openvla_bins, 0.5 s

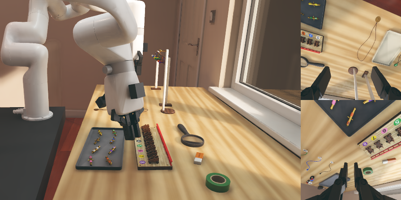R -50 78 678, 18 98 9, 60 -18 78, 15. L -74 -128 1106, -6 96 27, -41 -27 87, 89. Camera 392, 5 -96 -27

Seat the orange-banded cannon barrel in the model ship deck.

90 166 159 108 197 131 43 128 128 128 128 128 127 255
